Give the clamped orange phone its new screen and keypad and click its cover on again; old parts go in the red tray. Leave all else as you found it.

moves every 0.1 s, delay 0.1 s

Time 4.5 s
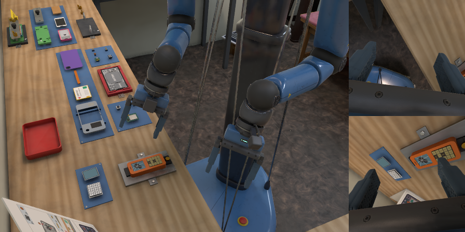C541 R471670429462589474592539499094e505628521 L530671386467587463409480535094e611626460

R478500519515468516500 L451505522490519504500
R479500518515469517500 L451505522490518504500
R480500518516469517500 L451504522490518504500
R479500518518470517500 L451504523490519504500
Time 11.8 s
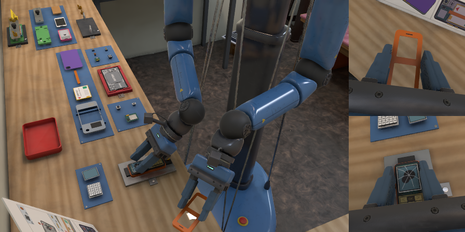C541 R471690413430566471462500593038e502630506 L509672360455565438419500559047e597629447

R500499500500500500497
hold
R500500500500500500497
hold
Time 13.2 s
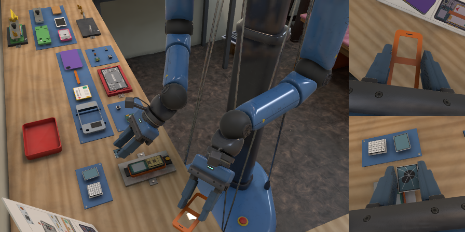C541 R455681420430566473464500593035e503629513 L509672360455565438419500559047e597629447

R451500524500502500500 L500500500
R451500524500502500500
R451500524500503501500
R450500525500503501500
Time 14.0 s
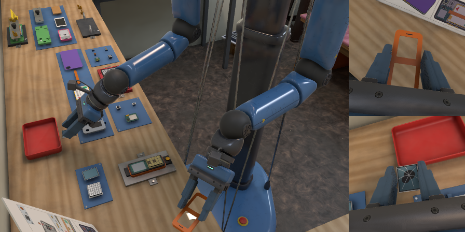C541 R411681441428566478470500596035e509629511 L509672360455565438419500559047e597629447

R451500524500503501500
R451500524
R455502521500502500500
R470508514
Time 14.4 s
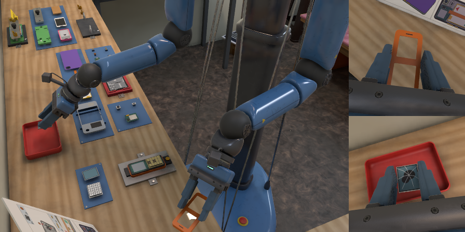C541 R389682451427565480474500597035e502630503 L509672360455565438419500559047e597629447

R486512507
R496509502500501500500
hold
hold
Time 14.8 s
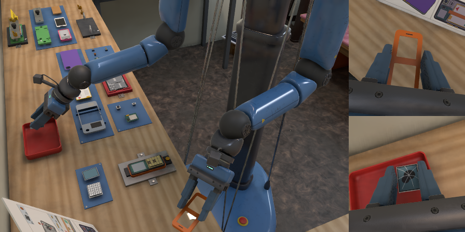C541 R383686454427566481475500597035e496629500 L509672360455565438419500559047e597629447

hold
R501504500
R502509499
R503514497
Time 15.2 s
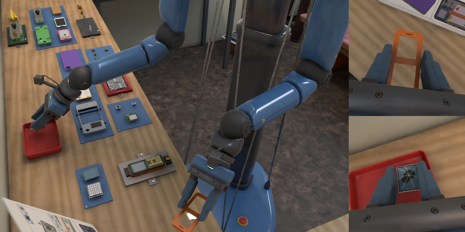C541 R384687453427565481475500597035e496629500 L509672360455565438419500559047e597629447

R503518497
R503515498
R502510499
R501505500
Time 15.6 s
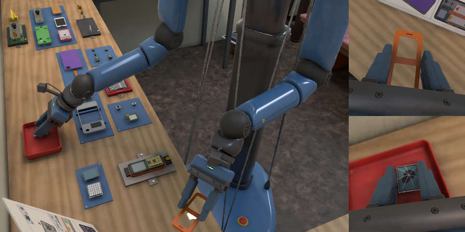C541 R385693452427565481475500597035e495629499 L509672360455565438419500559047e597629447

hold
hold
R500500501500500500508
hold
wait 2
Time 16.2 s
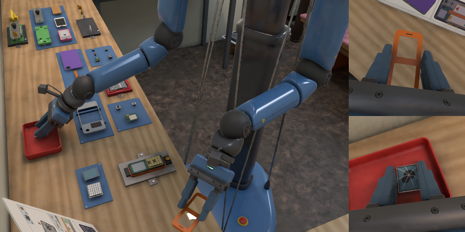C541 R385694452427565481475500597035e494629499 L509672360455565438419500559047e597629447

hold
hold
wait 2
R500491500500500500511
R502481498
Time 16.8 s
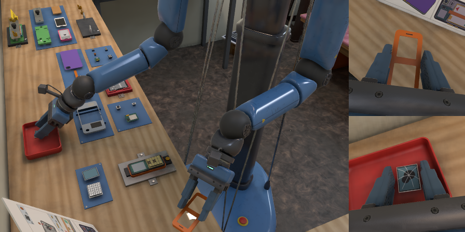C541 R385694453427566481475500597043e494629499 L509672360455565438419500559047e597629447

R510472491500499500500
R520468481500497500500
R530479472500496500500
R537492465500496500500
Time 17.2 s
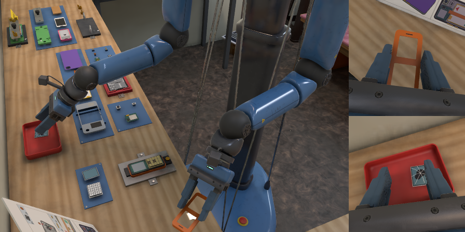C541 R391682447427565479473500596054e499629501 L509672360455565438419500559047e597629447

R540499462500495500500
R541500462500495500500
R541501462500495499500
R540500462500494499500
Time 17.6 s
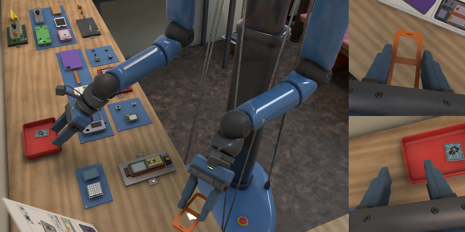C541 R410681431429566475466500594054e503630504 L509672360455565438419500559047e597629447

R540500462500494500500
R541501462499495500500
R539505464499495499500
R533510468500495499500
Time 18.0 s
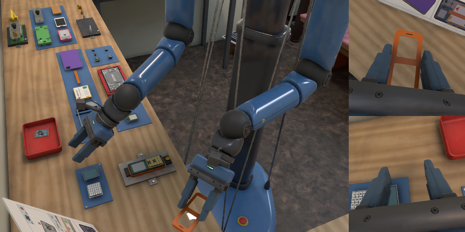C541 R428681414431565469459500591054e503630504 L509672360455565438419500558047e597629447

R520516480
R508517493
R502511499
hold
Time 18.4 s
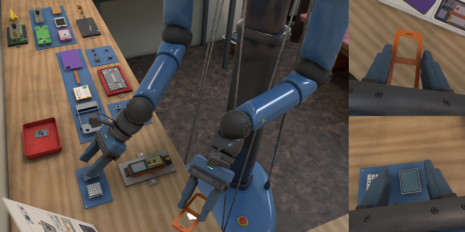C541 R435688407433566467456500590054e501629500 L509672360455565438419500559047e597629447

hold
hold
R500504500500500500487
R499509500
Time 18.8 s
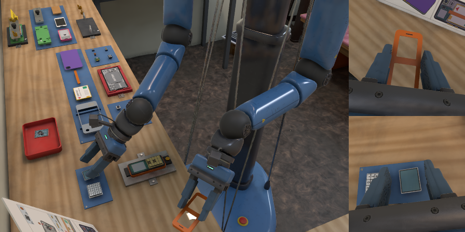C541 R435688407433566467456500590054e501629500 L509672360455565438419500559047e597629447

R499510500
R500509500
R500506500
hold
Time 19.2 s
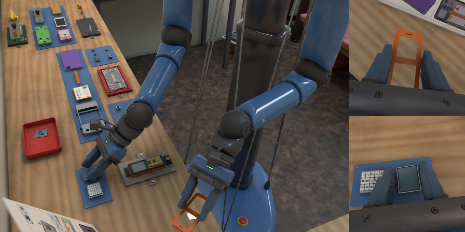C541 R435693407433566467456500590041e501629498 L509672360455565438419500559047e597629447

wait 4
R500499500500500500497
hold
hold
hold
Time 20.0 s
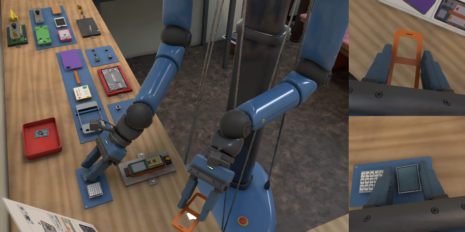C541 R435693407433566467456500590040e501629498 L509672360455565438419500559047e597629447

R500500500500500500497
hold
R500500500500500500497
hold
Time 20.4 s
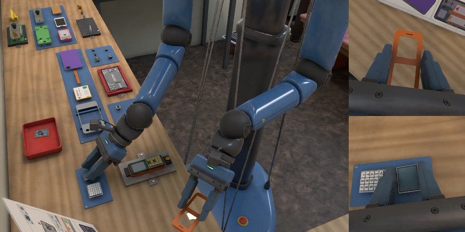C541 R435693407433566467456500590035e501629498 L509672360455565438419500559047e597629447

R500500500500500500497
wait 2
R500494500
R502486501
R511478502
R523475504500501500500
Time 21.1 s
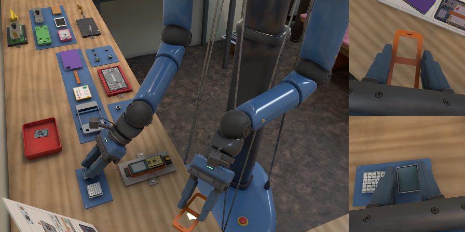C541 R435690407433566467456500590035e501629499 L509672360455565438419500559047e597629447

R535484506500502500500
R543494506500503500500
R547499507500503500500
R546501507500502500500
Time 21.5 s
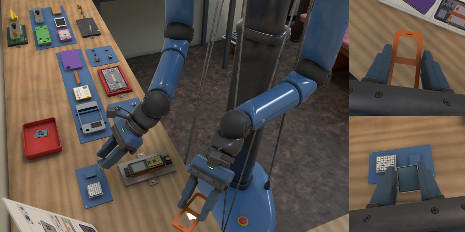C541 R450683410432566468458500591035e503630506 L509672360455565438419500559047e597629447

R542506506500502500500
R536510505500502500500
R522513503
R508514501
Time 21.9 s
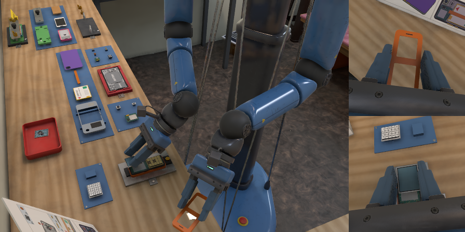C541 R468685413431566470461500592035e502629508 L509672360455565438419500559047e597629447

R501509500
R500503500
hold
hold
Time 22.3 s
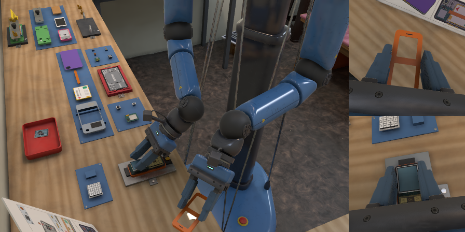C541 R470689413431566471461500592035e502629507 L509672360455565438419500559047e597629447

R500500500500501501500
R500501499500501502500
R500502499501500503500
R501503500501500503500
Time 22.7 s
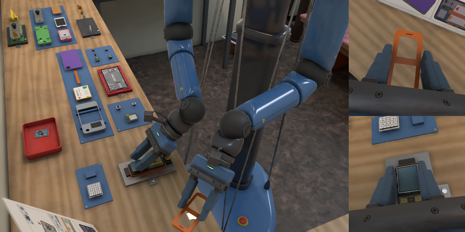C541 R470689413429564471462499593035e502629506 L509672360455565438419500559047e597629447

R501502500500501503500
R500502500500501503500
R500503499501500502500
R500504500
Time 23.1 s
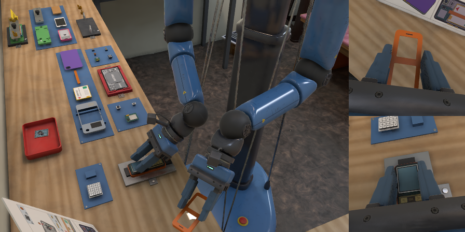C541 R471690413426561472463497593035e502630504 L509672360455565438419500559047e597629447

R500503500500500500500
hold
hold
R500500500500500500500
hold
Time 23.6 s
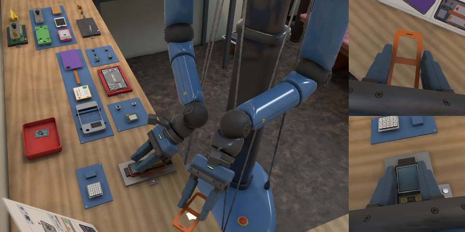C541 R471690413425561472463497593035e502630504 L509672360455565438419500559047e597629447

hold
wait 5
R500500500500500500509
hold
hold
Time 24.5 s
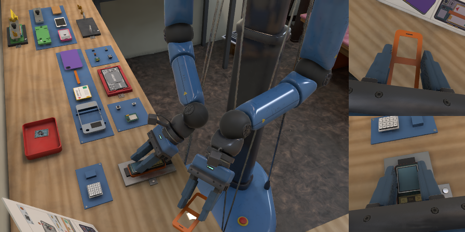C541 R471690413425560472463497593035e502630504 L509672360455565438419500559047e597629447

hold
hold
hold
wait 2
R501494500501500500507
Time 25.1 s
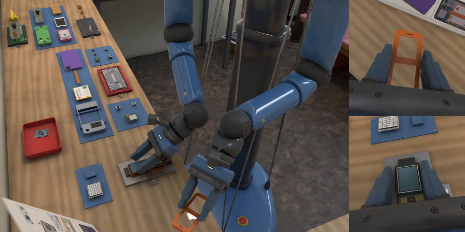C541 R470690413425560472463497593044e502630504 L509672360455565438419500559047e597629447

R504488501501500499500
R516488506500500497500
R527491511499499495500
R526495512499499495500
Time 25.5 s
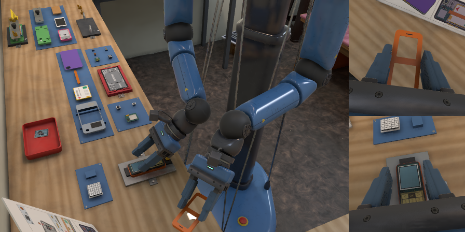C541 R474687414427562473463497593051e502630506 L509672360455565438419500559047e597629447

R518498508499500497500
R509501504
R503501501500500499500
R500500500
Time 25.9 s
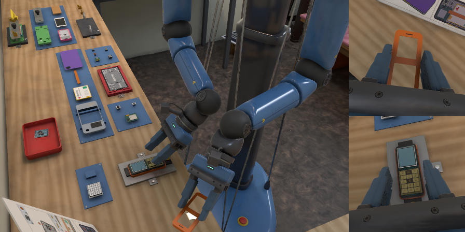C541 R482685418430565471462500592051e501629509 L509672360455565438419500559047e597629447

hold
R500500500500500500486
R500504500
R500508500
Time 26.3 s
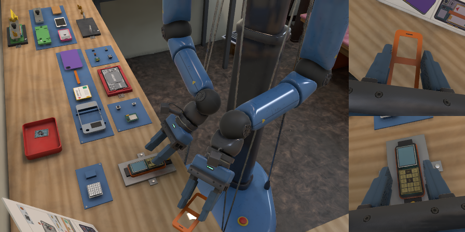C541 R482686418431566471462500592051e501629509 L509672360455565438419500559047e597629447

R499510500
R499509500
R500505500
hold
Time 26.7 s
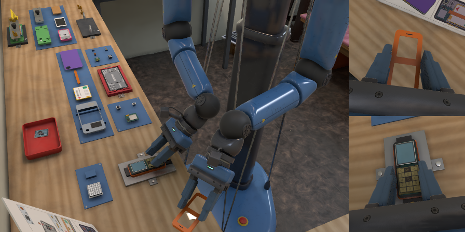C541 R482689418430566471462500593037e501629508 L509672360455565438419500559047e597629447

hold
R500500501
hold
R500500500
R500500500500500500497
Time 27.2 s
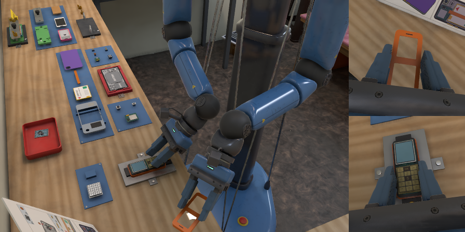C541 R482690418431566471462500592037e501629508 L509672360455565438419500559047e597629447

hold
hold
hold
R500499500500500500497
hold
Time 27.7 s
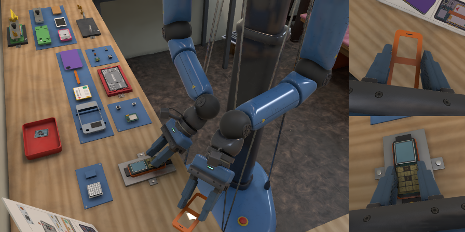C541 R482690418431566471462500592032e501629508 L509672360455565438419500559047e597629447

R500500500500500500497
hold
R500500500500500500497
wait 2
R500491500
R497483501
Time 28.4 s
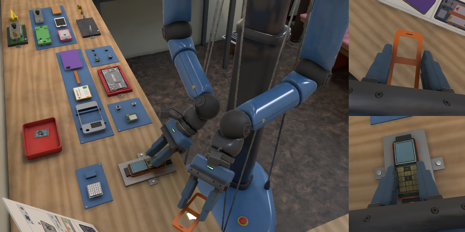C541 R482689418431566471462500592032e501629508 L509672360455565438419500559047e597629447

R482481504
R467482508
R456489511
R450496512
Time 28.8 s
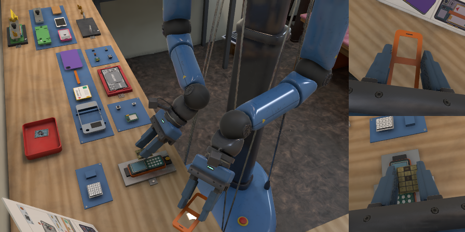C541 R472682420431566471462500592032e501629513 L509672360455565438419500559047e597629447

R448499512
R448500512
R448500512
R449500512
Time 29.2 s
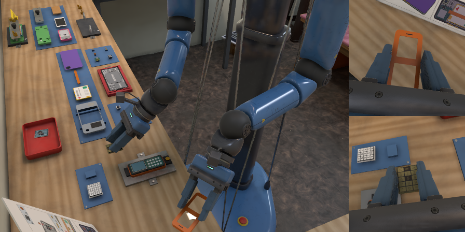C541 R449681425431566471462500592032e505628519 L509672360455565438419500559047e597629447

R448500512
R447500512
R448500512
R448500512
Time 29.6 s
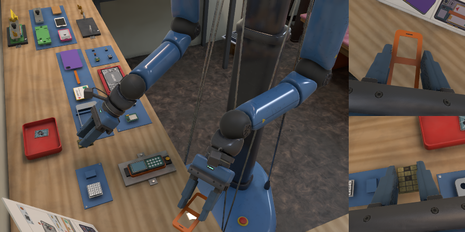C541 R425681430431566471462500592032e509629514 L509672360455565438419500559047e597629447

R448500512
R448500512
R449500511
R453501510
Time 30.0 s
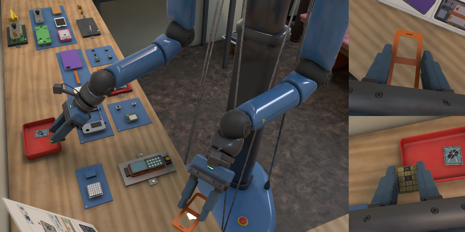C541 R402682435431566471462500592032e504630505 L509672360455565438419500559047e597629447

R468506507
R485511504
R496508502
hold
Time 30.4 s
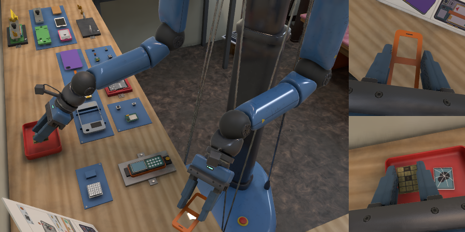C541 R390685437431566471462500592032e496629499 L509672360455565438419500559047e597629447

hold
hold
R500504500
R500509500
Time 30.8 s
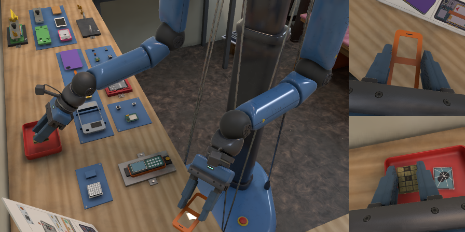C541 R391685437431566471462500592032e496629499 L509672360455565438419500559047e597629447

R500515500
R500519501
R501516501
R501510500
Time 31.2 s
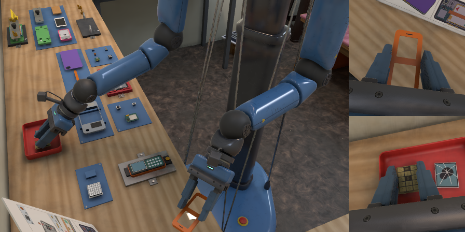C541 R391692438431566471462500592032e494629498 L509672360455565438419500559047e597629447

R500504500
hold
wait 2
R500500500500500500508
hold
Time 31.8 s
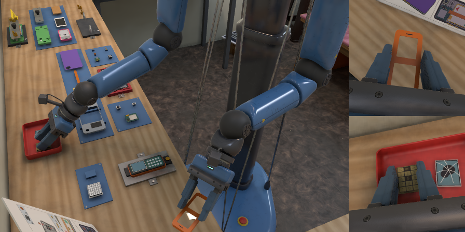C541 R391694438431566471462500592032e494629497 L509672360455565438419500559047e597629447

hold
hold
hold
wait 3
R500492500500500500511
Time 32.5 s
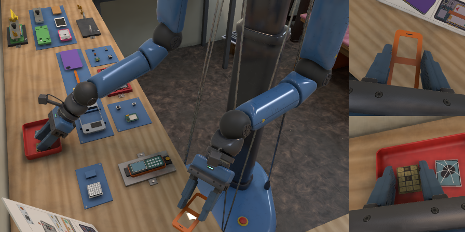C541 R391694438431566471462500592040e493629497 L509672360455565438419500559047e597629447

R501484499
R505474496499504498500
R511469492498510495500
R518479485496516491500
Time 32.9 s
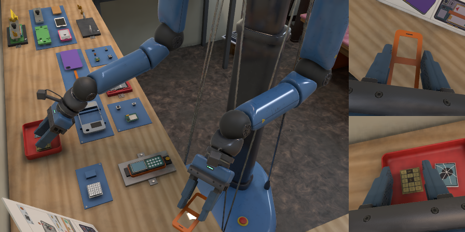C541 R391687437431567473464501593051e495629498 L509672360455565438419500559047e597629447

R523494480495521488500
R526501477494523487500
R527502476494523487500
R527503477494523487500
